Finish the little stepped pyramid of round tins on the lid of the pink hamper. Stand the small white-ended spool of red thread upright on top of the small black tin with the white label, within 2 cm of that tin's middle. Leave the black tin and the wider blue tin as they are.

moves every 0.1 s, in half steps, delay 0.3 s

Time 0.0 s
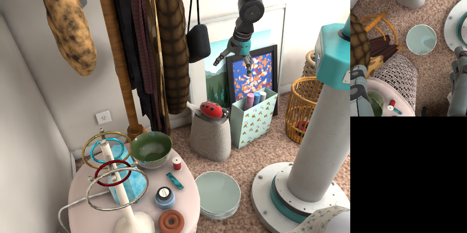C540 R547614451489597520595516473106t500436622i519562623m500562623r481562623

hold
R498500487498504501500t500503500i500497500m500497500r500497500
R495500467497510502500t500504502i500498501m500498501r500498501
R490502444493518504500t500514504i500493502m500493502r500493502
R483504427491526508500t500502500i500498500m500498500r500498500
R476506420488530510500t500503498i500497499m500497499r500497499
R470506419485532510500i500498498m500498498r500498498
R466508424485534510500t500503498i500495499m500495499r500495499
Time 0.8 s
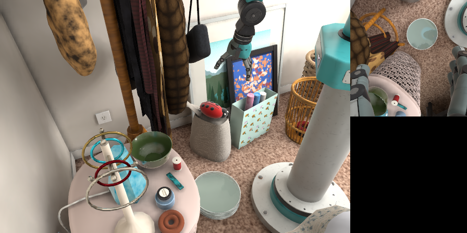C540 R545614441488598517590518461098t500444624i519557625m500557625r481557625

R464510428487534509500t500502499
R463512433487534509500t500505500i500495500m500495500r500495500
R461512437486534512500t500503500i500495500m500495500r500495500
R457514439486534512500t500506500i500495500m500495500r500495500
R457518442485534510500t500508500i500495500m500495500r500495500
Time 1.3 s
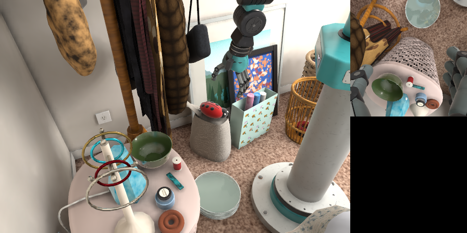C540 R536617421484598510572518433091t500446622i519552623m500552623r481552623

R455520443485534510500t500509500i500495500m500495500r500495500
R454522444488534510500t500508500i500495500m500495500r500495500
R453526447488534510500t500507500i500495500m500495500r500495500
R451530448486534512500i500495500m500495500r500495500
R449536452486534512500t500505500i500495500m500495500r500495500
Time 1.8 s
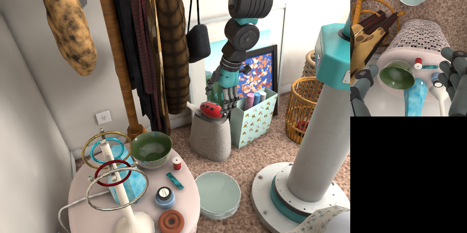C540 R524621405477597504546515412075t500455622i519545623m500545623r481545623

R446544454486534512500t500500499i500495500m500495500r500495500
R442554457485534510500t500500499i500495500m500495500r500495500
R443562461485534510500t500501500i500496500m500496500r500496500
R447568468489528509500t500503500i500497500m500497500r500497500
R453572476493518507500t500504500i500498500m500498500r500498500
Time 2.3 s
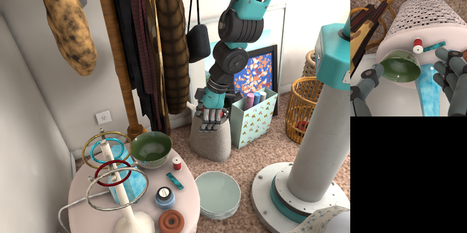C540 R510632392468595501515506401064t500459622i519538623m500538623r481538623

R462564487495510503500t500504500
R475550495498504501500t500505500i500497500m500497500r500497500
R487530499t500512499i500493500m500493500r500493500
R496512501t500501500i500499500m500499500r500499500
R498502501i500501500m500501500r500501500
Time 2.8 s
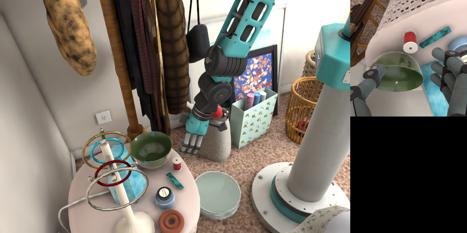C540 R499649387464593500499500400057t500463622i519535623m500535623r481535623

Ri500503500m500503500r500503500
hold
R497510499
R491524501
R487540502
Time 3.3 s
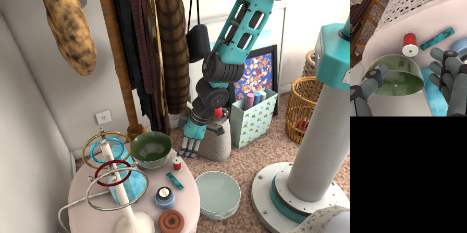C540 R499650387464593500499500400054t500465622i519534623m500534623r481534623

R484552501t500501500
R484556501t500502500i500499500m500499500r500499500
R482554502t500506500i500497500m500497500r500497500
R486546500t500503500
R490534499t500506500i500494500m500494500r500494500
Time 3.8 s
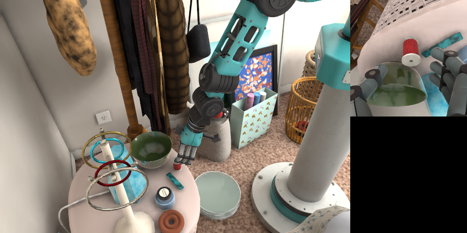C540 R495661387464593500499500400055t500465622i519534623m500534623r481534623

R493520500t500505500i500491500m500491500r500491500
Rt500505500i500495500m500495500r500495500
Rt500505500i500495500m500495500r500495500
Rt500505500i500496500m500496500r500496500
Rt500502500i500499500m500499500r500499500
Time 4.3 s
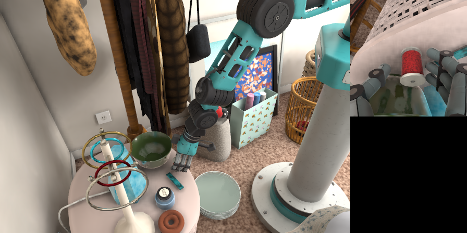C540 R492669387464593500499500400041t500471622i519526623m500526623r481526623

hold
Rt500501500i500499500m500499500r500499500
Rt500504499i500497500m500497500r500497500
Rt500504500i500496500m500496500r500496500
Rt500505500i500495500m500495500r500495500
Rt500505500i500495500m500495500r500495500
Rt500505500i500496500m500495500r500496500
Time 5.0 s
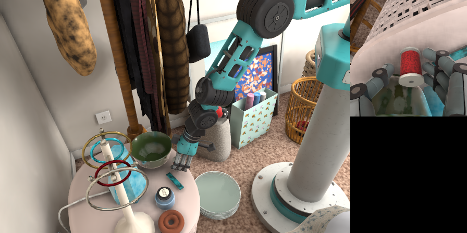C540 R493669387464593500499500400033t500475622i519523623m500523623r481523623

Rt500504499i500499499m500498499r500499499
Rt500507497i500498499m500496498r500498499
Rt500510496i500497498m500494497r500497498
R503488498i500497499m500493498r500497499
R505468497t500509497i500496499m500490498r500495499
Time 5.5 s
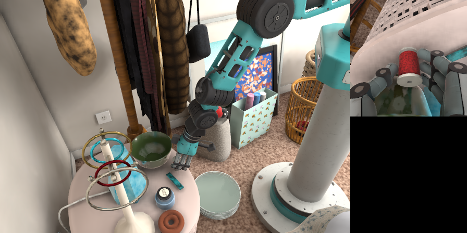C540 R493669387464593500499500400027t500479622i519518623m500521624r481518623

R504446485500496500500t500508498m500489498
R503430472500490500500
R496426455501482502500r500496499
R488434438501474502500t500509497
R480452422500472500500
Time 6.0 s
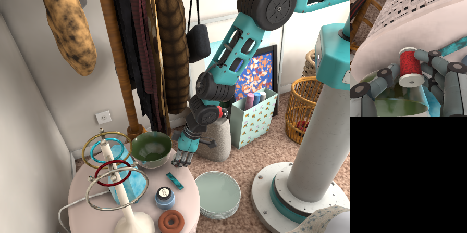C540 R494661385464593499501500400025t500481621i519514621m500521623r481516622

R473470412498472501500
R469490413498474501500
R465510422500478500500
R470524443500484500500
R477530465
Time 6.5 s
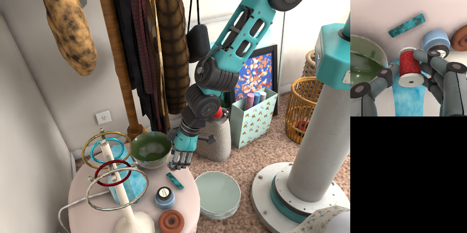C540 R489647366464593491524500403025t500481621i519513621m500521624r481516622

R487524484
R496512493
hold
hold
hold
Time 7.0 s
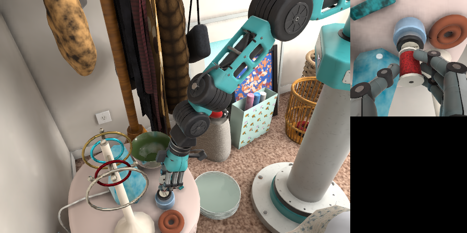C540 R483653355465593488533500406025t500481621i519513621m500521624r481516622

R498502501
R497506499
R497510499
R499512498
R500512500
R500510500
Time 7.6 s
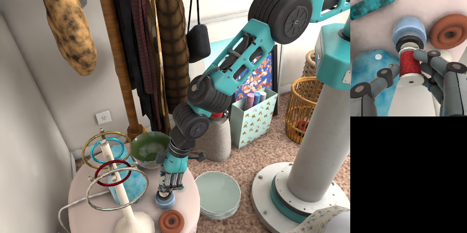C540 R483654355465593487533500406025t500481621i519513621m500521624r481516622

R500510500
R500510500
R500508500t500509498m500489497
R500498500
hold
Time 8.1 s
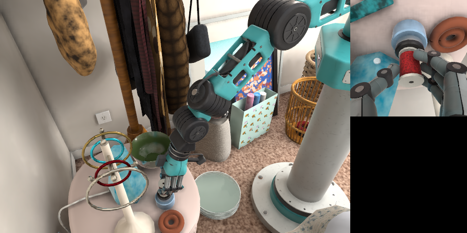C540 R483657355465593487533500406025t500481621i519513621m500521624r481516622

R500500500
hold
hold
hold
Rt500505498m500494498r500498499
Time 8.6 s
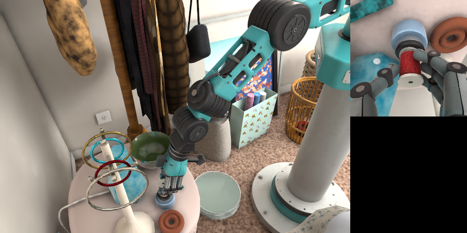C540 R483657355465593487533500406025t500481621i519513621m500521623r481516622

Rt500501500m500499500r500499500
Rt500499500i500501500m500501500r500501500
hold
Rt500499500i500502500m500501500r500501500
Rt500499500i500502500m500501500r500501500
Rt500495500i500505500m500505500r500505500
Rt500490499i500511501m500507499r500509500
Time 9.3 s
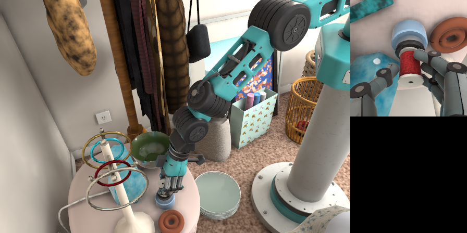C540 R483657355465593488533500406028t500480622i519514621m500523624r481517622

Rt500491500i500512502r500510501
Rm500503500
Ri500506501
Rr500502500
R506490501t500497500i500504500m500501500r500503500
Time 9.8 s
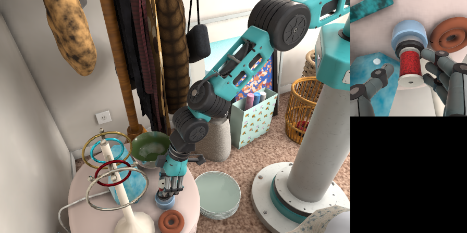C540 R483657355465593488533500406043t500471622i519525623m500529623r481527623

R515468504t500497500i500504500m500502500r500503500
R528444510r500503500
R542426516t500496500i500504500m500504500r500504500
R551416519t500497500i500502500m500502500r500503500
R555416521t500495500i500505500m500505500r500505500
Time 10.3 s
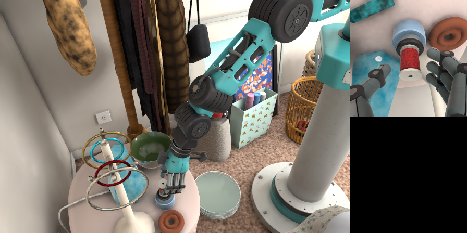C540 R486650356464593487533500406047t500468622i519530623m500530623r481530623

R552428521t500498500i500502500m500502500r500502500
R543444517t500495500i500505500m500505500r500505500
R529464512t500495500i500505500m500505500r500504500
R513484506i500504500r500504500
hold
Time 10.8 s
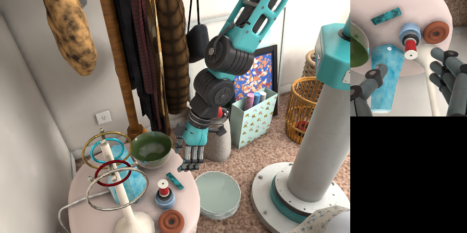C540 R498631361464592487533500406055t500464622i519535623m500535623r481535623

hold
R500500500
hold
hold
hold
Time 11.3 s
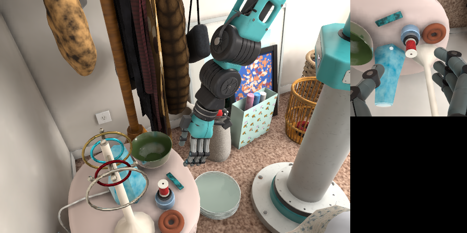C540 R500629362465593487533500406064t500460622i519538623m500539623r481538623

hold
hold
hold
hold
hold
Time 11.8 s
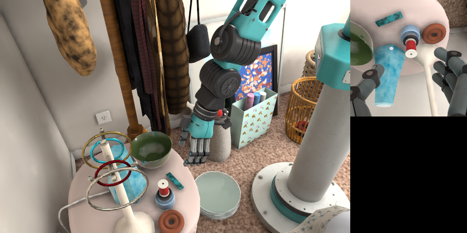C540 R500629362465593488533500406064t500460622i519538623m500539623r481538623

done
